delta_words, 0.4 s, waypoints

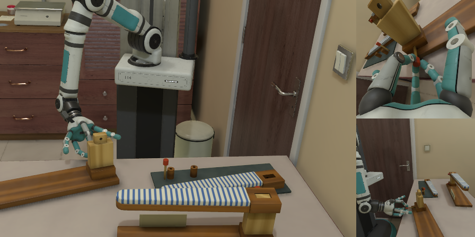R -255 779 1305, 50 32 -81, -15 95 28, 13, tips 0 -12 147, 89 -29 145, 10 14 147, -9 12 148, -100 -32 140. Base. Camera 1629, 3 44 90, 100 -6 0

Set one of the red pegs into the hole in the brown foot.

R left 3 down 7 near 5 tipaway 1 ccw 5 tipleft 1 close 13t499511494i500500500m494491495r507488493l500500500 B500500500
